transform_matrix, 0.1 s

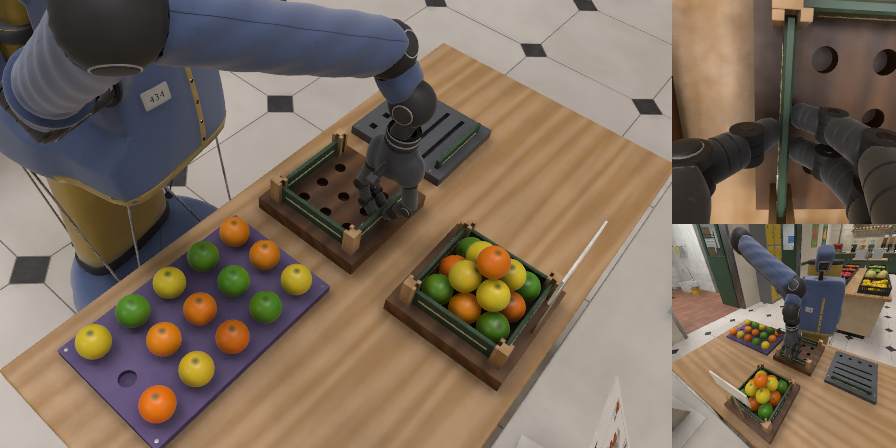R 674 -26 60, -5 2 -100, -98 20 5, 5, tips 0 -13 177, 15 13 178, -15 14 178. Base. Camera 914 -778 945, -26 58 -77, 87 49 8
matrix: -0.203 -0.978 -0.045 0.674 -0.979 0.203 0.017 -0.026 -0.007 0.048 -0.999 0.060; gripper: 0.005; thumb: 0.000 -0.013 0.177; index: 0.015 0.013 0.178; middle: -0.015 0.014 0.178
base: 0.000 0.000 0.000

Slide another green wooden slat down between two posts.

matrix: -0.203 -0.978 -0.045 0.675 -0.979 0.203 0.017 -0.026 -0.007 0.047 -0.999 0.071; gripper: 0.009; thumb: 0.000 -0.016 0.177; index: 0.015 0.016 0.178; middle: -0.015 0.017 0.178
